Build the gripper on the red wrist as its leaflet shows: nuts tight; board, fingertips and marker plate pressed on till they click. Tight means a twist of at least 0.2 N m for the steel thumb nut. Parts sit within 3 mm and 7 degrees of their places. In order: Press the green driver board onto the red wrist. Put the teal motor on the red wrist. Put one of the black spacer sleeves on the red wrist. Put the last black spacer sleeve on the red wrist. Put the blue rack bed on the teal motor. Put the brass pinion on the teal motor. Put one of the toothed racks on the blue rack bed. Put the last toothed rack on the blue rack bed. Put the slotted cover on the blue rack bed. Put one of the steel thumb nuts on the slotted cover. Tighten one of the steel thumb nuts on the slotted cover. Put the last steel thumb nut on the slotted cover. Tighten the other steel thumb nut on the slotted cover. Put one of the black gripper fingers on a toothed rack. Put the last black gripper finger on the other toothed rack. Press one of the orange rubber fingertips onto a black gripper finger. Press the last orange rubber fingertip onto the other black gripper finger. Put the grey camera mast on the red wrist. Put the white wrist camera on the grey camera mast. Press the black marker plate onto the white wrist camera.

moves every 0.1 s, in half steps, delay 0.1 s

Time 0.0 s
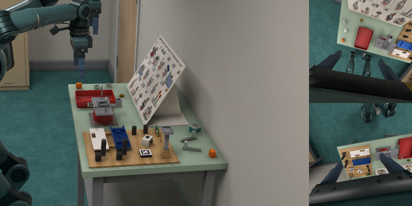C525 R448664661500600501473499596110e398611605 L450654758500600500528500404110e394630799

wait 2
R500500494500504500500
R501498486500508498500
R499496478500512498500
R498496470500518498500
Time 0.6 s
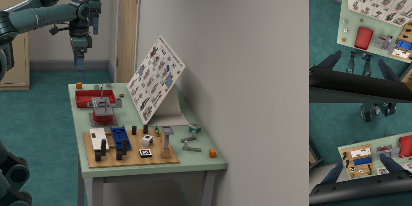C525 R448663659501600501476499597110e397611604 L450654758500600500528500404110e394630799

R498496462500524498500e475502481
R496498456500530498500e469504478
R495498452500534498500e467510474
R493500446502536498500e466516470
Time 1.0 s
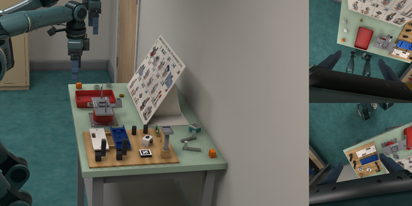C525 R448663650502600501496499600110e392612600 L450654758500600500528500404110e394630799

R489504443504540498500e464522466
R485508441504542498500e462528464
R483512443504544500500e464532464
R483518447506546502500e466536464
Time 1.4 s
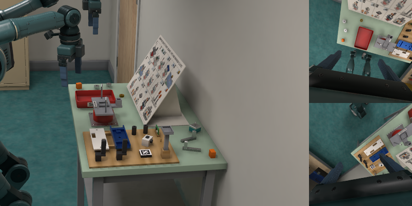C525 R445664638504600503526496596110e384617592 L450654758500600500528500404110e394630799

R481524451508546502500
R480528457508544504500
R480532467510544507500
R481536477510544509500e483554473
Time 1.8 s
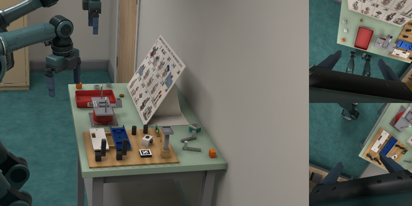C525 R441669628503600509558491581110e377627584 L450654758500600500528500404110e394630799

R483540485510540509500e493562476
R486542493507538510500e499564478
R488540505507534510500e507560484
R489540515505532510500e515558489
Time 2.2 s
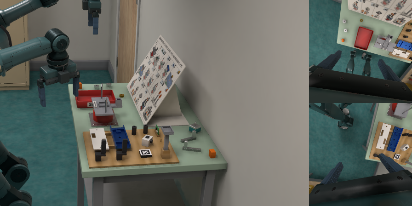C525 R437678626500599515580491559110e375640579 L450654758500600500528500404110e394630799

R493536522503528510500e522554493
R496532528503526510500e528550498
R498528532502524508500e532542502
R498524534498522508500e538538504
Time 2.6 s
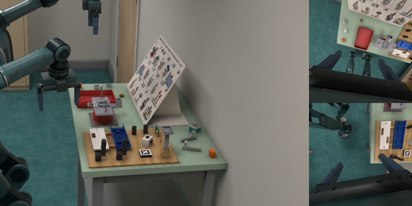C525 R436686631496598519591496541110e379652577 L450654758500600500528500404110e394630799

R500520536496518506500e540530506
R502516536494516504500
R500512536494516504500
R500508532492514502500e537510514 Le500502500
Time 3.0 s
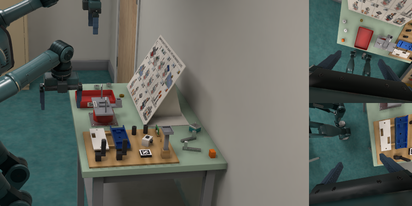C525 R436690639494599515596501528110e388659579 L450654758500600501528500404110e394630799

R502504528490512499500e535504514
R502500528490512497500e535498516
R501502524490512497500e531496514 Le500498500
R501500520490510497500e525492513 Le500500498
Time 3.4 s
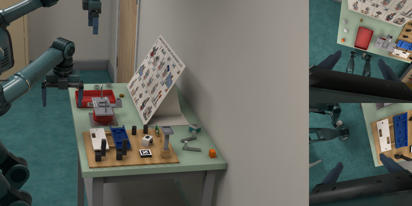C525 R436691646496600509598503518110e396660582 L450654758500600501528500404110e394630799

R503498516492508498500e521494511
R503498512492506498500e518494509
R501498510494506496500e514492509
R500496508496506496500
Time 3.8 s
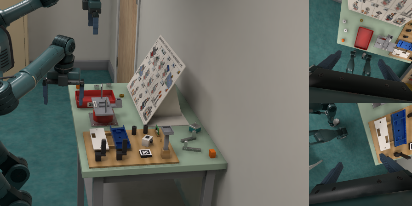C525 R437690649498600502599501512110e401659585 L450654758500600501528500404110e394630799

R500498504496502498500
R500500502498500500500
hold
R500500500
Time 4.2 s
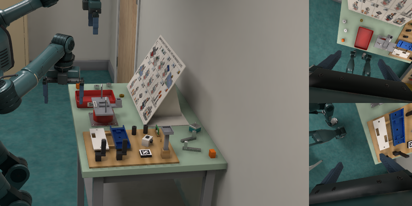C525 R437690650500600500599500510110e403658586 L450654758500600501528500404110e394630799

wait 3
B501498501
B501494502
B502490503
B503487504
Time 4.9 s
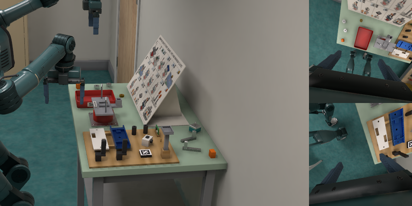C525 R438690649500600500599500511110e404658585 L451654757500600500528500404110e394630798

B505483506
B506480507
B506476508
B507474509
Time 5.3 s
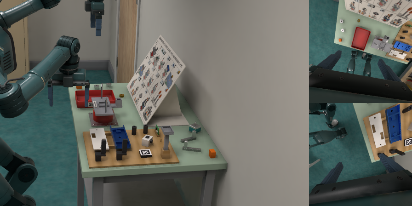C525 R443690644500600500599500512110e409658580 L454654752500600500530500405110e397630793

B507471511
B508469511
B509467512
B509465512
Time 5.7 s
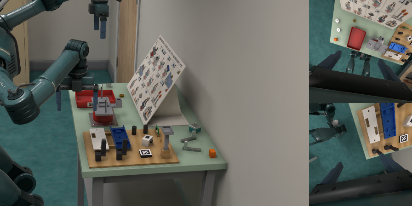C525 R452690635500600500599500516110e420658571 L459654744500600500533500406110e400630783

B510463513
B510463513
B510463513
B510462513
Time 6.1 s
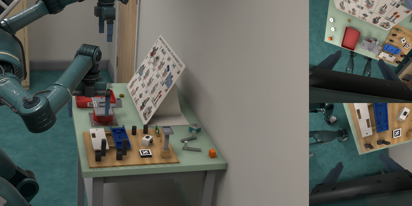C525 R463690626500600500598500520110e433658560 L466654735500600501537500407110e406630772

B510462513
B510463513
B510463513
B509464513
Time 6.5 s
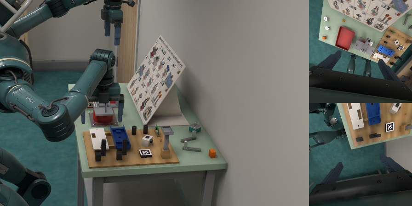C525 R475690616500600500597500523110e448658550 L474654725500600501540500409110e412630760

B509466512
B508468511
B508471510
B507474509
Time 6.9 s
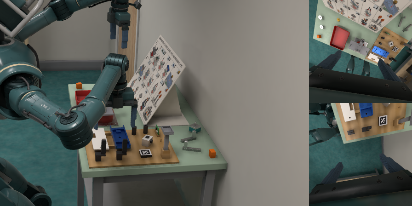C525 R486690608500600500596500527110e461658541 L481654717500600501544500410110e418630749

B506476508
B505479508
B505482507
B504486505
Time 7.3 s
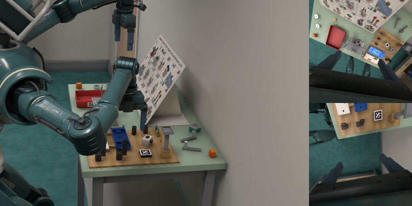C525 R493690603500600500596500529110e471658534 L485654712500600501546501411110e422630742

B503490503
B502493502
hold
hold
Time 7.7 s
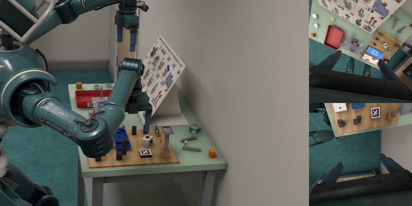C525 R497690601500600500595500530110e476658532 L488654710500600501547500412110e424630738

hold
hold
hold
hold
Le494486498
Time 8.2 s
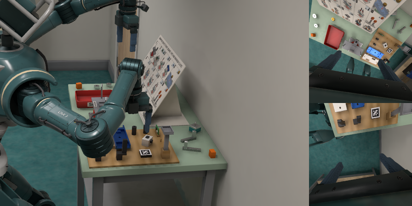C525 R496690601500600500595500530110e476658532 L488654710500600501547500412110e424630738

Le485468496
L499500498e479458492
Le480458489
Le481460487
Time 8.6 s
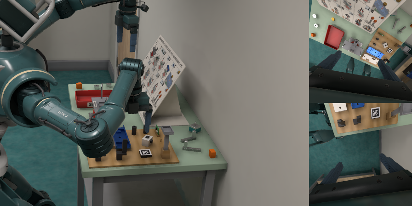C525 R496690601500600500595500530110e476658532 L488654710500600501547501412110e422625737

L500500500e481460485
L501502498499500502500e483460479
Le486460474
Le484464475
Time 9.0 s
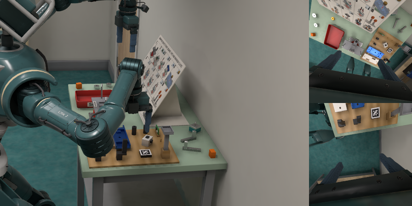C525 R496690601500600500595500530110e476658532 L488654710500600501547501412110e418616734

L500500500498500499500e485468477
Le491482485
hold
hold
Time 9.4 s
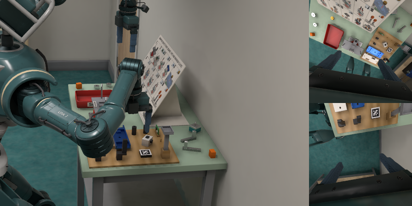C525 R496690601500600500595500530110e476658532 L488654710500600500547500412110e415609729

hold
R506502518500494500460 L488482505500498500500
R512508540500486500460 L475464510
R520514565500472500460 L451460520500498500500
R527520584500460500464 L428466529
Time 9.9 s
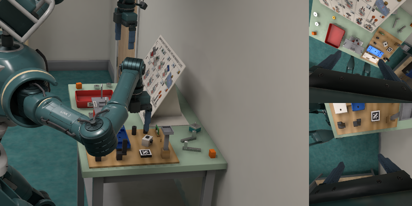C525 R498691605500600500594500535096e480658535 L485650711500600500548500412110e413608730

R532526597498450499500 L416476536
R534528604501442498500 L414488537e418492542
R535530609501436498500 L414496535499502502500e417498540
R535532609500432500500 L412500535e416508542
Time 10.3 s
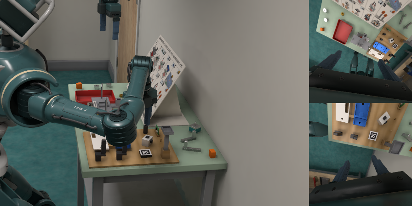C525 R504696626500600500575501566060e493660553 L468645718500600500548500412110e397605739

R537532609500430500500 L412506535500502500500e416518542
R537534609502430499500 L412512535500504500500e416526542
R536536607502432499500 L415518533500504500500e419532539
R536536605501436498500 L417524534e420540535
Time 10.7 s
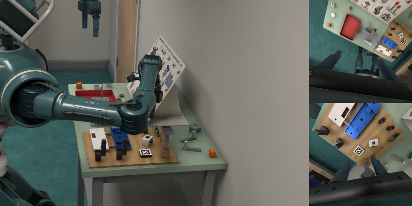C525 R512703649499600499532501595060e500662576 L449646726501600500546500411110e378609748

R536538605501440498500 L419534532e426552536
R534540604502448499500 L426542528e440566540
R531544593502464499500 L449542520e459558530
R528546580501478498500 L472540511501498502500
